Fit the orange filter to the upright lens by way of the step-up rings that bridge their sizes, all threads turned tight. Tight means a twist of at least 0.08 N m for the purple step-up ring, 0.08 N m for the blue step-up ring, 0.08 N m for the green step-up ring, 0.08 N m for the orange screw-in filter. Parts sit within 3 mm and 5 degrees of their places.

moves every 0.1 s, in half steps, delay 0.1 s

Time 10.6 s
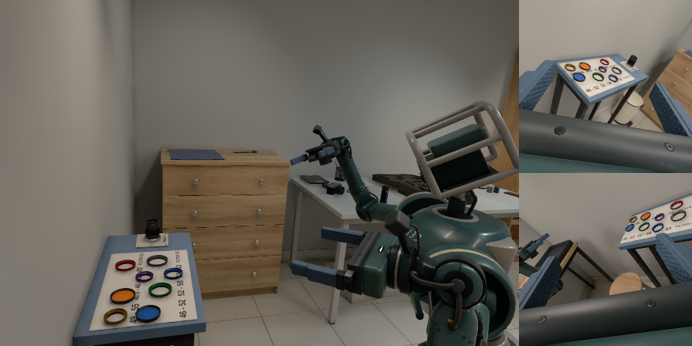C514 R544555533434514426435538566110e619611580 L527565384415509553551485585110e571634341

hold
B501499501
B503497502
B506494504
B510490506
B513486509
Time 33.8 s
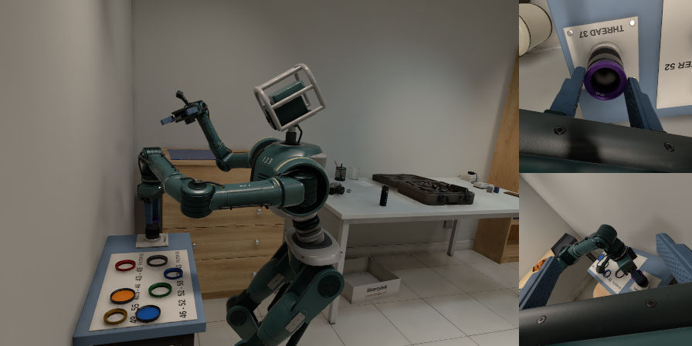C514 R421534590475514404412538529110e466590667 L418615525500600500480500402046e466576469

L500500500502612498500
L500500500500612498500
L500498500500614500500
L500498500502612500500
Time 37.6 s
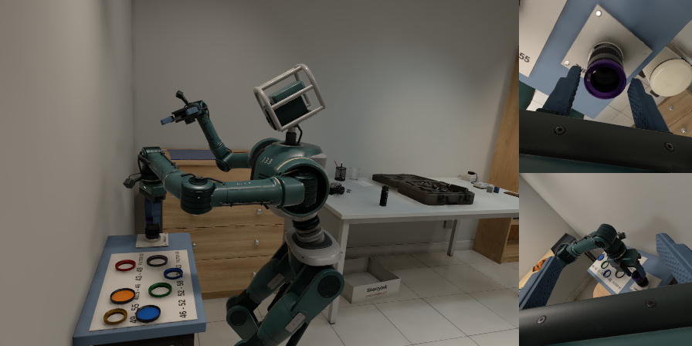C514 R421534590475514404412538529110e466590667 L418615525500600500436500577055e466573468

L500500500498388500500e500496500
L500500500500388502500
L500498500500388502500
L500500500500386500500
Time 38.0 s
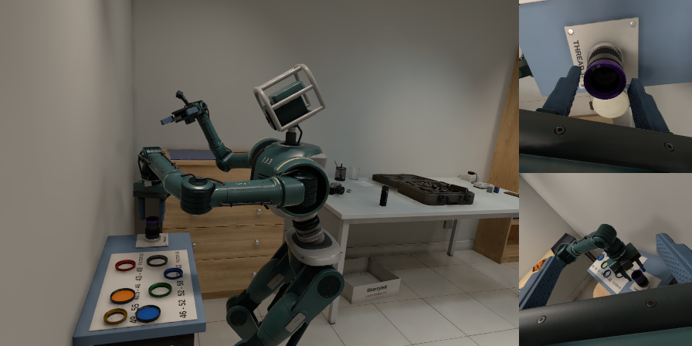C514 R421534590475514404412538529110e466590667 L418615525499600500400499496055e466573468

L500500500500386500500
L500500500500388500500
L500500500500388500500e500502500
L500500500500386500500
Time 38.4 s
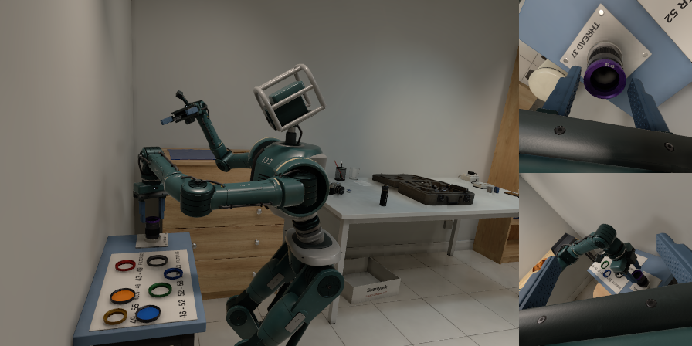C514 R421534590475514404412538529110e466590667 L418615525500600500435500424055e466575468

L500500500498386500500
L502500500500386500500e500502500
L500500500500388500500
L500500500500386500500
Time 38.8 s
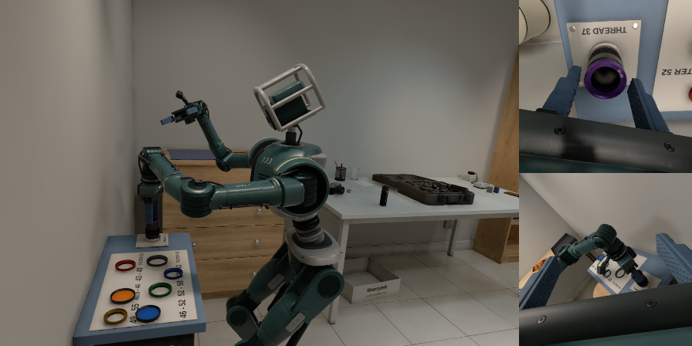C514 R421534590475514404412538529110e466590667 L418615525500600500512500401055e466575469

L500500500500388500500
L500500500500388500500e500498498
L500500500500388500500
L500500500498386500500
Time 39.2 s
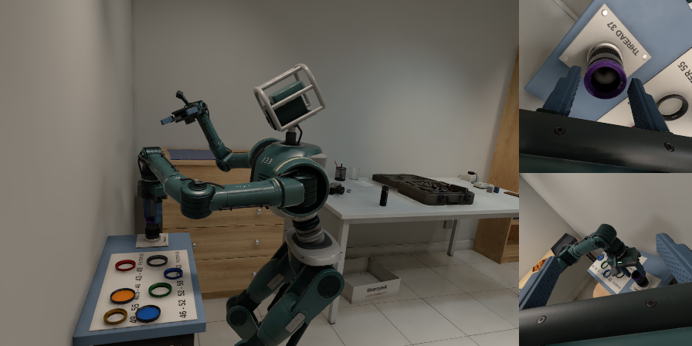C514 R421534590475514404412538529110e466590667 L418615525500600500580500441055e466576469

L500500500498386500500
L500500500500386502500
L500500500500394502500
L500500500500434500500
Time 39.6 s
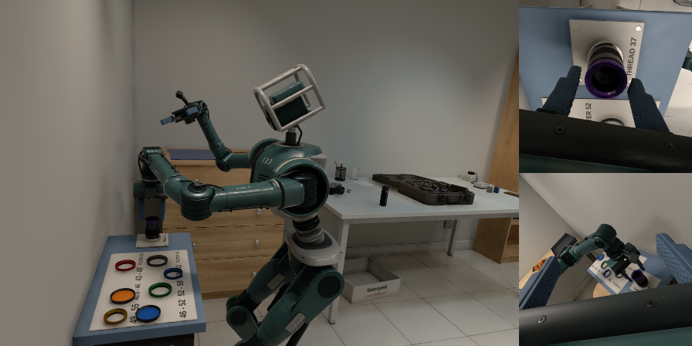C514 R421534590475514404412538529110e466590667 L418615525500600500598500518055e466577469

L500500502500474500500
hold
L500500500
hold
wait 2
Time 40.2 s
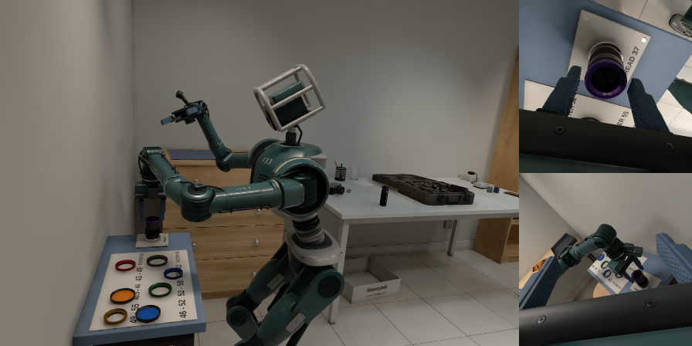C514 R421534590475514404412538529110e466590667 L418615525500600500593500538055e466578469

L500502500
hold
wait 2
L500500500500512500489
L500500500500528500500
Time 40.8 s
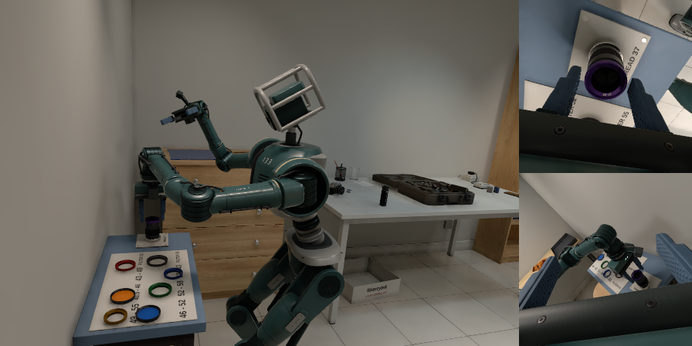C514 R421534590475514404412538529110e466590667 L418615525500600500593500538055e466578469

L500500500500562500500e500492498
L498500500500594500500
L500500500500610500500
L500500500500612498496
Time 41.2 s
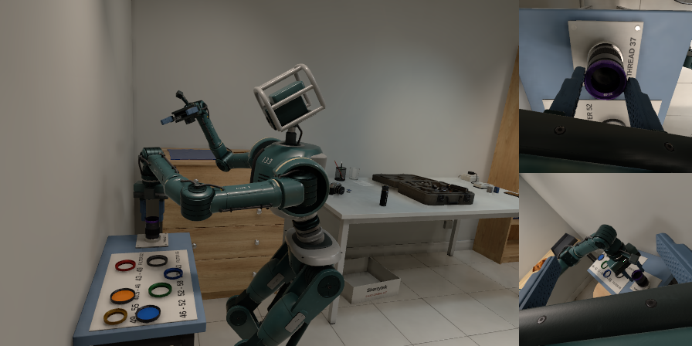C514 R421534590475514404412538529110e466590667 L418615525500600500600500497046e466577469

L500500500500612498500e500488498
L500500500500614500500
L500500500500612500500
L500500500500614500500
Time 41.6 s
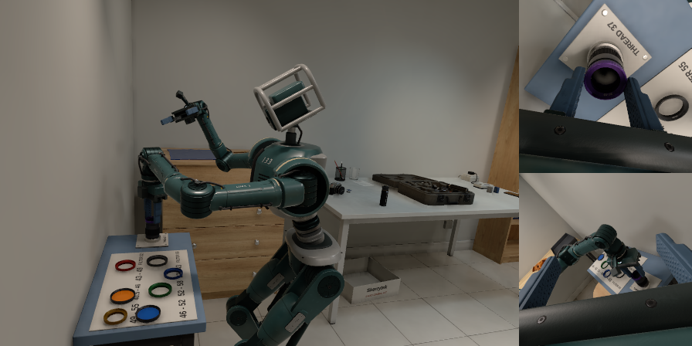C514 R421534590475514404412538529110e466590667 L418615525500600500566500425046e466576469

L500500500500614498500
L500500500500614498500e500494500
L500500500500612500500
L500500500502612500500
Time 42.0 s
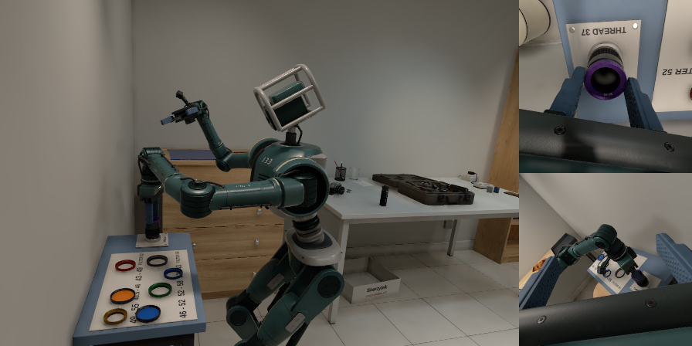C514 R421534590475514404412538529110e466590667 L418615525500600500490500401046e466575469

L500500500502612498500
L500500500500614498500e500492500
L500500500500614500500
L500500500502612500500
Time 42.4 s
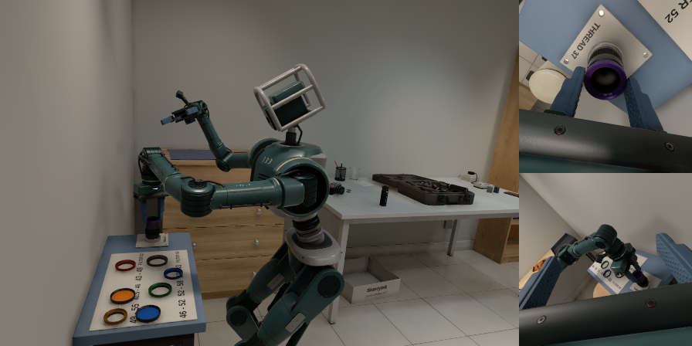C514 R421534590475514404412538529110e466590667 L418615525500600500420500439046e466574469

L500500500502614498500
L500500500500614498500
L500500500500614498500e500492500
L500500500500612500500
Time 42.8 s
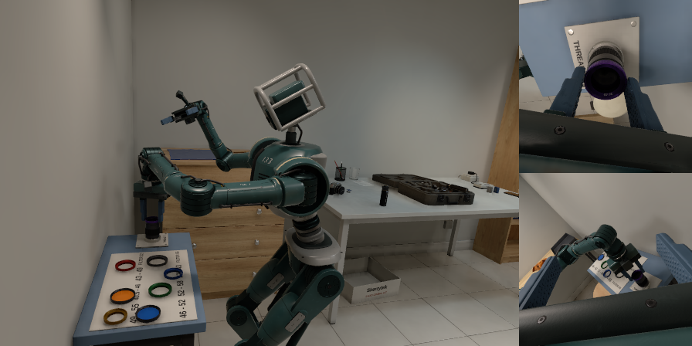C514 R421534590475514404412538529110e466590667 L418615525500600500400500507046e466574468

L500500500500612500500
L500500500500612500500
L500500500500612498500
L500498500500612498500e500494500
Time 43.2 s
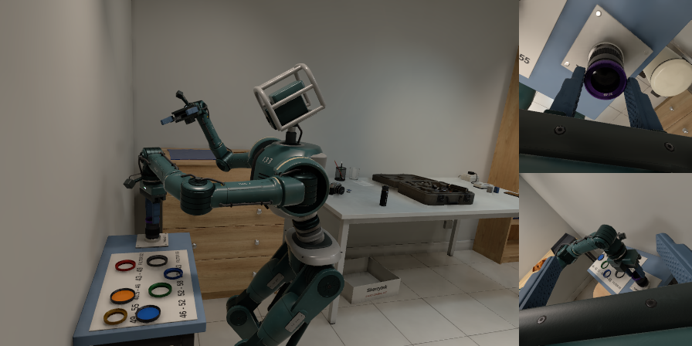C514 R421534590475514404412538529110e466590667 L418616525500600500445500583046e466573468

L500498500500614500500
L500498500500612500500
L500498500502612500500
L500498500502604500500e501492496
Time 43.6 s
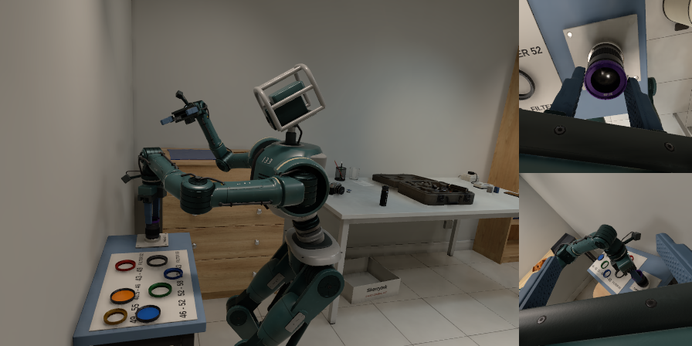C514 R421534590475514404412538529110e466590667 L418616525500600500514500599046e466573468

L500498500500566500500
L500498500500526500500
hold
hold
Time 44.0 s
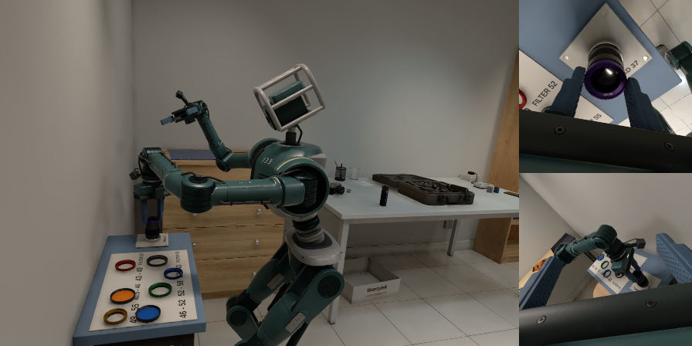C514 R421534590475514404412538529110e466590667 L418616525500600500567500574046e466572468

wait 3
L500496500
hold
hold
L500496500500490500510
L500496500500474500509
L500496500500442500500
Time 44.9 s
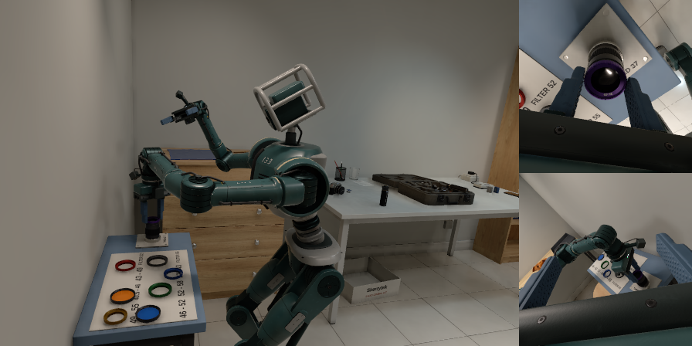C514 R421534590475514404412538529110e466590667 L418615525500600500566500575047e466572468

L500502500500412500500
L500502500500396500500
L500502500500392500500e500502500
L500500500500392500500
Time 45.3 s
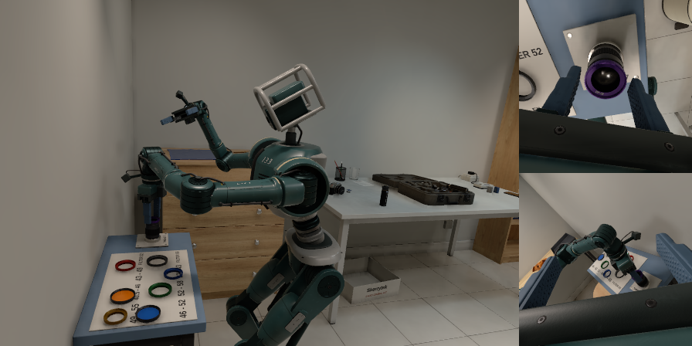C514 R421534590475514404412538529110e466590667 L418615525500600500506500600055e466573468

L500500498500390500500
L500500500500392500500e500498498
L500502500498392500500
L500500500498392500500
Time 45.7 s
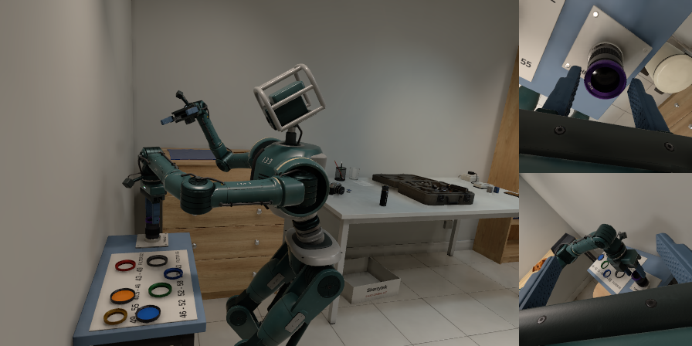C514 R421534590475514404412538529110e466590667 L418615525500600500434500575055e466573468

L500500500500390500500
L500500500500392500500
L500500500500394500500e500500500
L500500500500392500500
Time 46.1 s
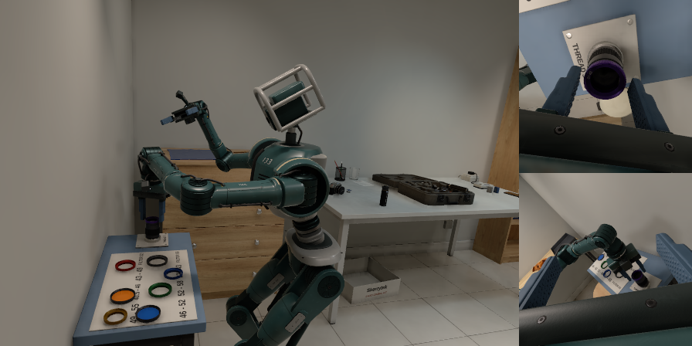C514 R421534590475514404412538529110e466590667 L418615525500600500400500506055e466574468

L500500500500392500500
L500500500498392500500
L500498500498398500500e500496500
L500500500500436500500
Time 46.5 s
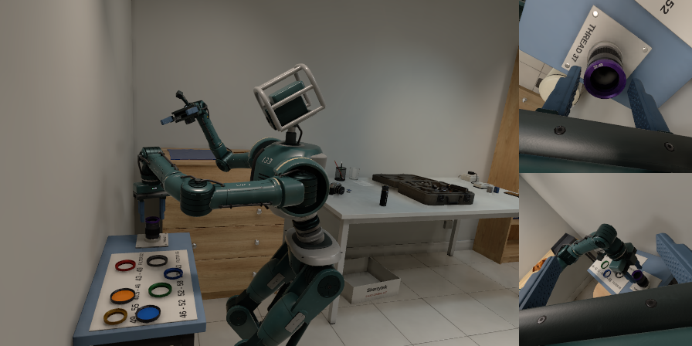C514 R421534590475514404412538529110e466590667 L418615525500600500425500434055e466574469

L500500500500474500500
hold
hold
hold
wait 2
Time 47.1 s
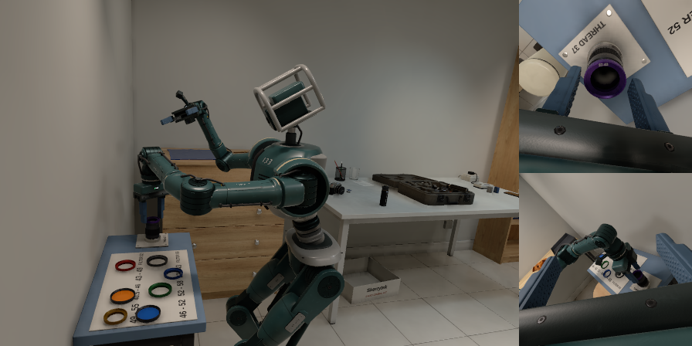C514 R421534590475514404412538529110e466590667 L418615525500600500440500420055e466574469

L500502500
hold
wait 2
L500500500500512500488
L500500500500528500500
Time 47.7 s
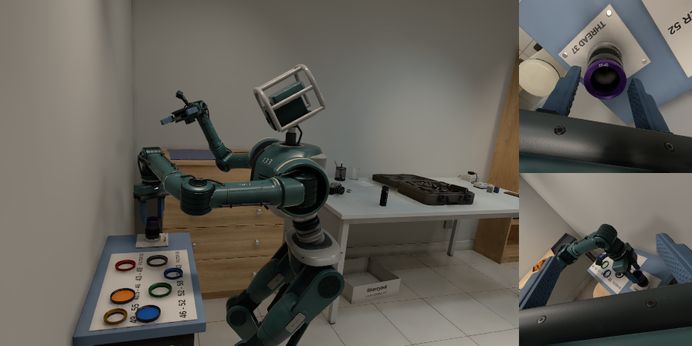C514 R421534590475514404412538529110e466590667 L418615525500600500439500420055e466574469

L500500500500556500500
L500500500502582500500
L500500500502594500500
L500500500500598500500
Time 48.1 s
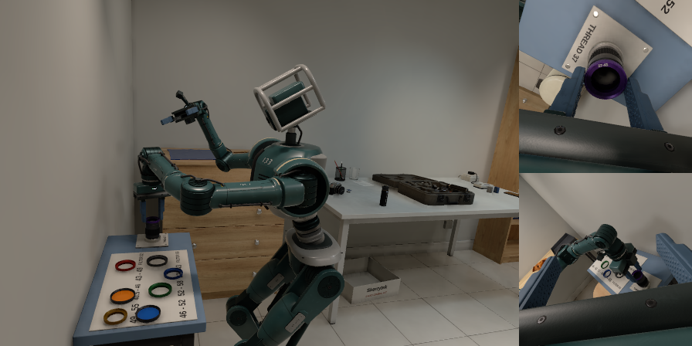C514 R421534590475514404412538529110e466590667 L418615525500600500414500448046e466574469

L500500500500598500500e500494500
L500500500500598500500
L500500500500598500500
L500500500500598500500
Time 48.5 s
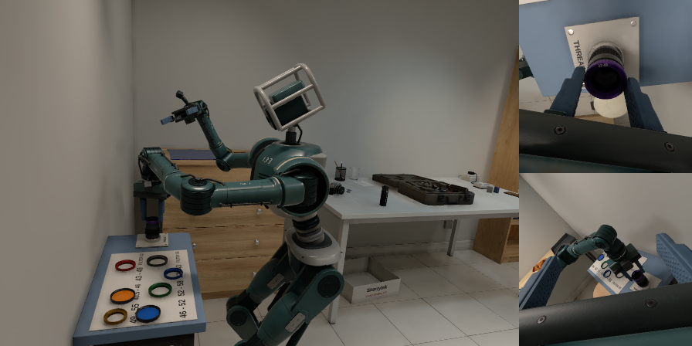C514 R421533590475514404412538529110e467590667 L418615525500600500401500516046e466573468

L500500500500598498500
L500500500500594498500e500490498
L500500500500578500506
L500500500500558500500
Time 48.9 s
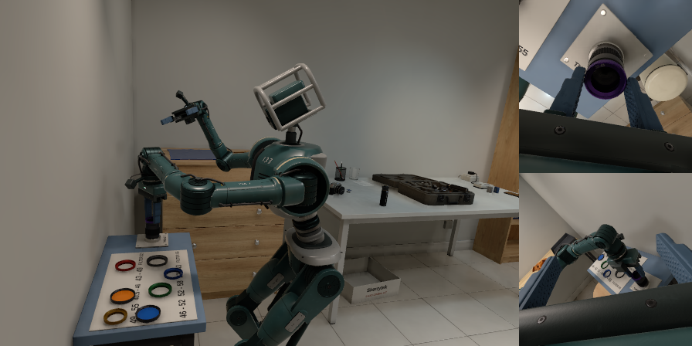C514 R421534590475514404412538529110e466590667 L418615525500600500435500576046e466573468

L500500500500534500500
hold
hold
hold
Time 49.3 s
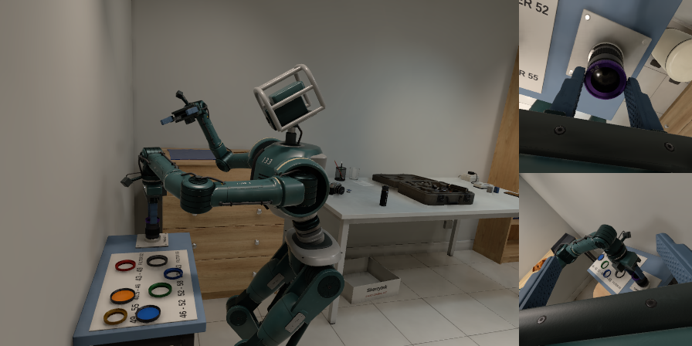C514 R421534590475514404412538529110e466590667 L418615525500600500458500591046e466572468

hold
L500500500500526500500
L500500500500550500500
L500500500500550498500
L500500500500538498500
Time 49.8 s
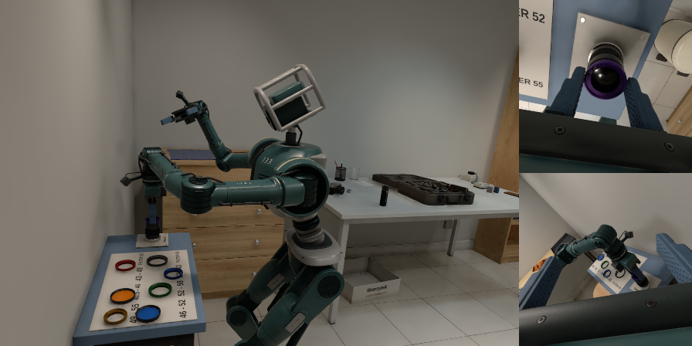C514 R421534590475514404412538529110e466590667 L418615525500600500469500595046e466573468

L500500500500522500500
hold
hold
L500500500500500500524
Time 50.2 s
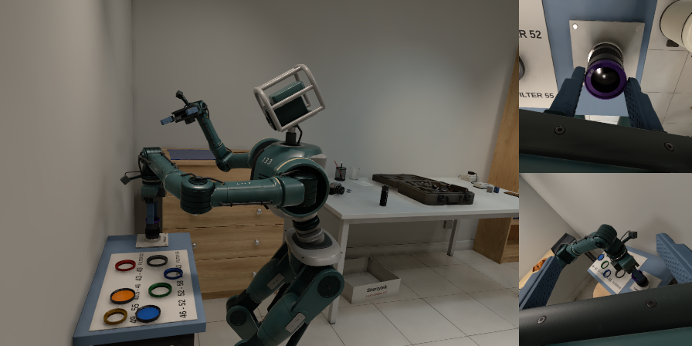C514 R421534590475514404412538529110e466590667 L418615525500600500491500600046e466573468

hold
hold
hold
hold
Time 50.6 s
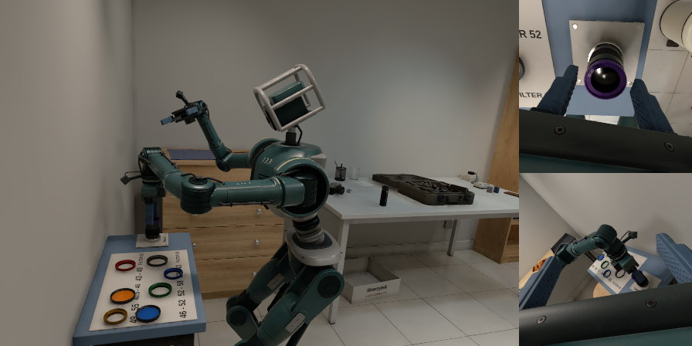C514 R421534590475514404412538529110e466590667 L418615525500600500491500600066e466573468

hold
L500498500500498500500
L502484496500482500500
L505470489500462500500
